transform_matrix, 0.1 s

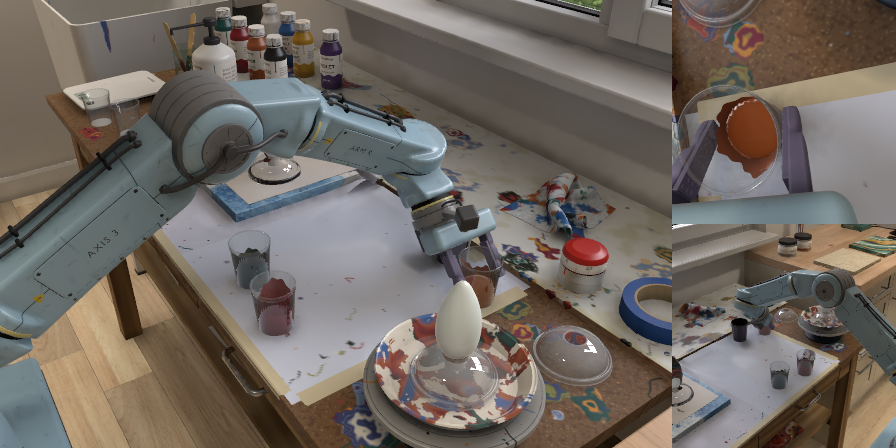R 705 -126 38, 0 -64 -77, -100 0 -1, 55. Base. Camera 166 -647 604, 45 71 -54, 84 -55 -2
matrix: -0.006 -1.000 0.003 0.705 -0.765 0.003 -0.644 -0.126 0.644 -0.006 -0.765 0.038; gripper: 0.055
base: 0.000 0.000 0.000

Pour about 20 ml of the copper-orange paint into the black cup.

matrix: -0.007 -1.000 0.004 0.705 -0.766 0.003 -0.643 -0.126 0.643 -0.008 -0.766 0.038; gripper: 0.051
